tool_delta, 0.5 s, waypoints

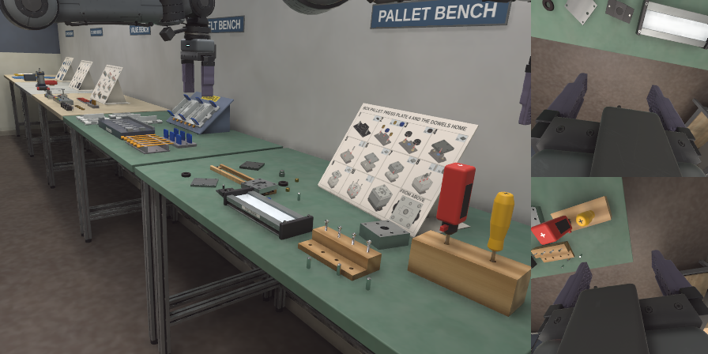R 418 75 561, 0 100 0, 58 0 -81, 94. L -171 98 1077, 0 100 0, 58 0 -81, 94. Base. Camera 408, 1 29 96, 100 -4 0

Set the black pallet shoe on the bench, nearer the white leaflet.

R500500500500500500500 L500500500500500500500 B611525499
